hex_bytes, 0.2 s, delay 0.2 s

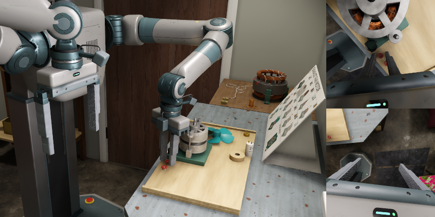R -192 372 701, 0 100 0, -54 0 -84, 128. L 39 605 999, -1 100 0, 68 1 -73, 32. Base. Camera 635, 1 39 92, 100 -4 0

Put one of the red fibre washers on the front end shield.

8008008008008008000007FC8047F4800800800E5C800800800
